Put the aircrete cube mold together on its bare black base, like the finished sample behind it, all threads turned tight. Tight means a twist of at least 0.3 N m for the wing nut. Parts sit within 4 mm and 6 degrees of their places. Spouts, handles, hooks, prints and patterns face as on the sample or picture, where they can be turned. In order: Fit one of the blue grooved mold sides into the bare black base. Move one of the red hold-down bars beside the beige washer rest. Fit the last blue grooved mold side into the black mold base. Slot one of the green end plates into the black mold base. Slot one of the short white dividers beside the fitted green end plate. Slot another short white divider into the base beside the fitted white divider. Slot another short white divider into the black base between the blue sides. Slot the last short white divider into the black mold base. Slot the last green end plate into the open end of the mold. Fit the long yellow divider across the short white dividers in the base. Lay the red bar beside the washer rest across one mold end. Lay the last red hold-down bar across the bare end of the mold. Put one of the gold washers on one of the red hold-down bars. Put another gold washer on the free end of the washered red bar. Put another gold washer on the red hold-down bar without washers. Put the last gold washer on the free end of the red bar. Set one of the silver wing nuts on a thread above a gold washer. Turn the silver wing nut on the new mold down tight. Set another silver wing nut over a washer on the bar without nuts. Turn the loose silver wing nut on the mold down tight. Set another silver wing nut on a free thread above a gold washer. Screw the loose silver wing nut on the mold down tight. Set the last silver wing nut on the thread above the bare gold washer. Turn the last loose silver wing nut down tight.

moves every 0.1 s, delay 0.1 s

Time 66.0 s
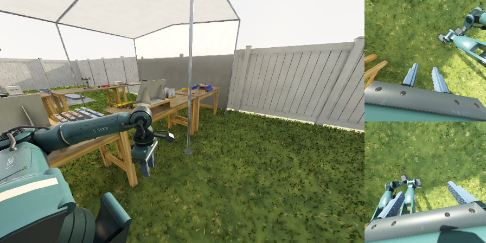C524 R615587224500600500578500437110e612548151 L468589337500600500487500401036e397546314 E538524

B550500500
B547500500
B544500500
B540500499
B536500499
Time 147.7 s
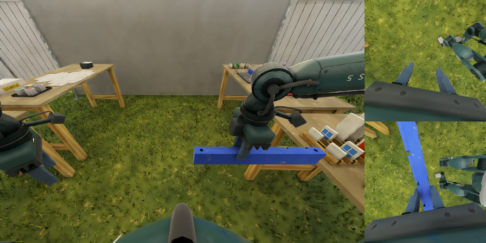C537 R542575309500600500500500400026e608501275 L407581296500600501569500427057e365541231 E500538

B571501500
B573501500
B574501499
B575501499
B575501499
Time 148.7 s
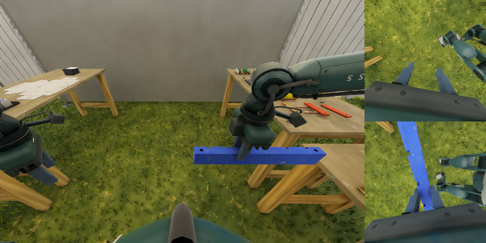C538 R542575309500600499500499400026e608501274 L407581296500600501569500427057e365541230 E500538

B576501500
B577501500
B576501499
B575500499
B574500499
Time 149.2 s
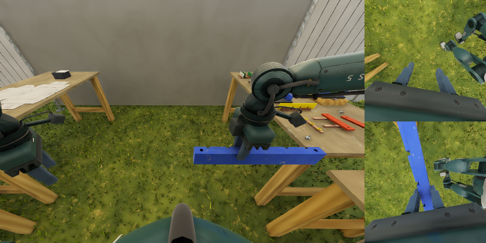C538 R542575309500600499500499400026e608501274 L407581295500600500569500427057e365541230 E500538

B573501499
B573501499
B571501499
B569501499
B567501500
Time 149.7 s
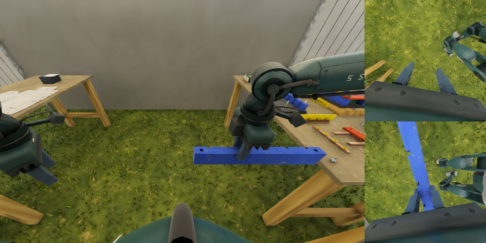C538 R542575309500600499500499400026e608501274 L407581295500600500569500427057e365541231 E500538

B566500500
B564500499
B562501499
B559501499
B557501500
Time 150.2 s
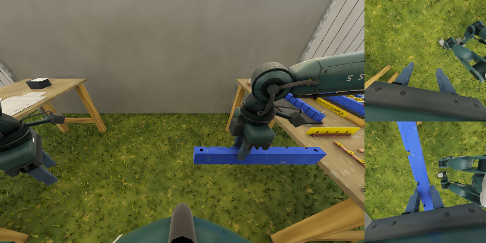C538 R542575309500600499500499400026e608501275 L407581295500600500569500427057e365541231 E500538

B554500500
B551500499
B549500499
B546501500
B543501500
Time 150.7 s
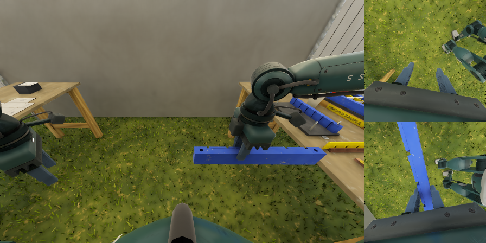C538 R542575309500600499500499400026e608501275 L407581295500600500569500427057e365541232 E500538

B540500499
R500498499 B537500499
B534500500
B530501500
B527501500
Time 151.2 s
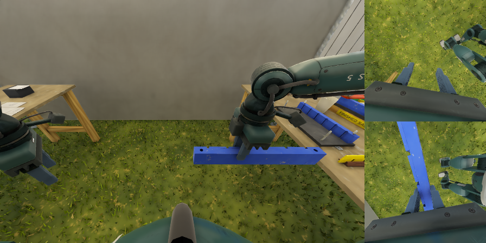C538 R542575309500600499500499400026e608501276 L407581295500600500569500427057e365541233 E500538

B523500500
B520500500
B516500499
B513500499
B509500500
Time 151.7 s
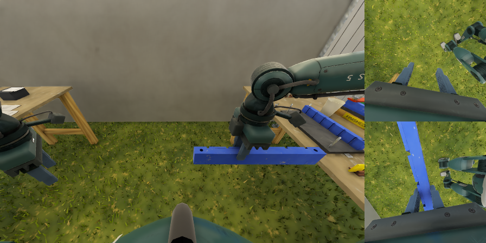C538 R542575309500600499500499400026e608501277 L407581295500600500569500427057e365541234 E500538

B506500500
hold
B504501497
B510502492
B518503485
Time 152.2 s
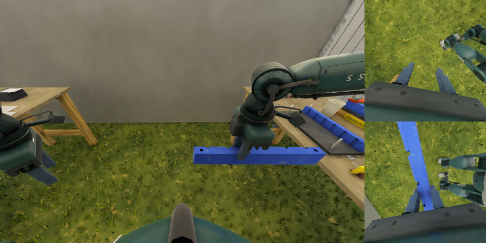C537 R542575309500600500500500400026e608501279 L407581296500600501569501427057e365541234 E500538

B525504479
B532505474
B538506469
B545506464
B550507460
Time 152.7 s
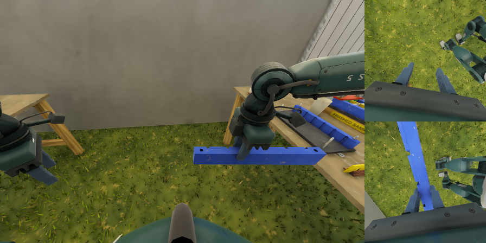C537 R542575309500600500500500400026e608501278 L407581296500600501569501427057e366541231 E500538

B555507456
B559508452
B563508448
B566509446
B568509444
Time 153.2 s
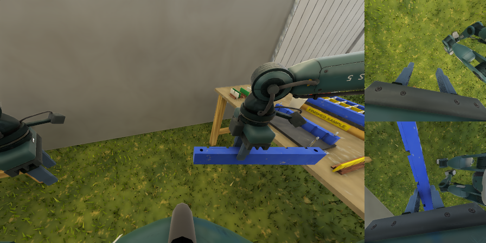C538 R542575309500600499500499400026e608501277 L407581296500600500569500427057e366541228 E500538

B570509442
B572508440
B573508440
B573509440
B571509442
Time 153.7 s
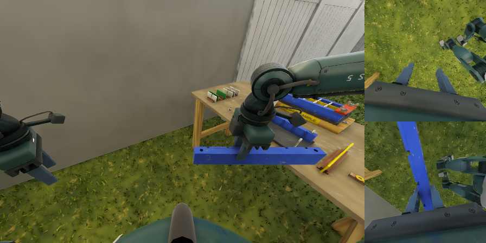C538 R542575309500600499500499400026e607501277 L407581295500600500569500427057e366541228 E500538

B570509443
B567508445
B564508447
B561508450
B556508454
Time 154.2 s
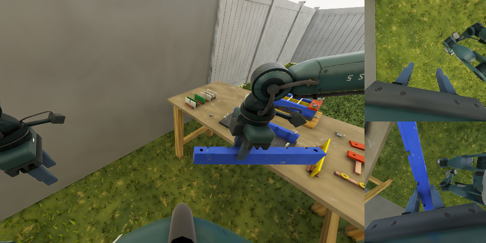C538 R542575309500600499500499400026e608501277 L407581295500600500569500427057e366541229 E500538

B552507458
B546507462
B540506467
B534505472
B527504478
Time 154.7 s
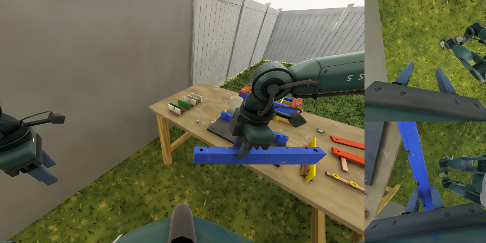C538 R542575309500600499500499400026e608501277 L407581295500600500569500427057e365541231 E500538

B521503483
B514502488
B507501494
hold
hold
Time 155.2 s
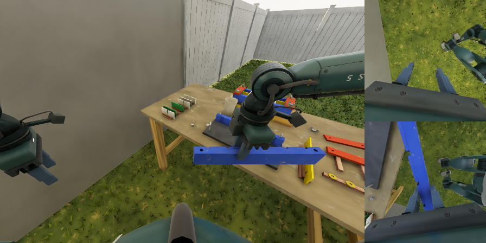C538 R542575309500600499500499400026e608501278 L407581295500600500569500427057e365541234 E500538

B501500499
B507500493
B517499483
B528498473
B537496464
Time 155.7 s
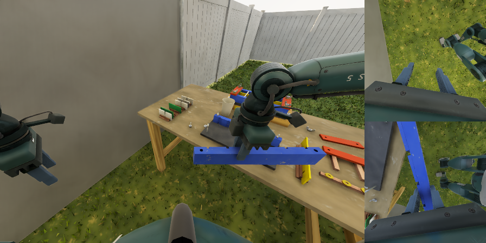C537 R542575309500600500500500400026e607501278 L407581296500600501569501427057e365541232 E500538

B545495455
B553494447
B560493441
B564492437
B566492434
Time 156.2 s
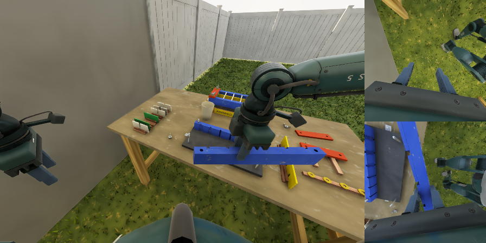C538 R542575309500600499500499400026e607501277 L407581296500600500569500427057e365541228 E500538

B568492432
B567491432
B566491434
B563492437
B558493442
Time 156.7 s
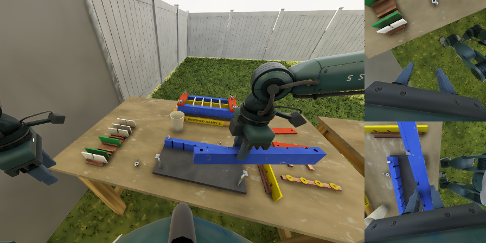C538 R542575309500600499500499400026e606501277 L407581295500600500569500427057e365541228 E500538

B551494448
B544495456
B535497465
B526498474
B515499484
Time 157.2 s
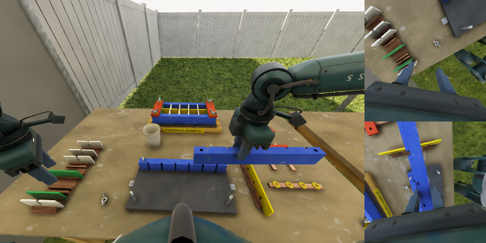C538 R542575309500600499500499400026e607501277 L407581295500600500569500427057e365541231 E500538

B506499493
hold
hold
hold
hold
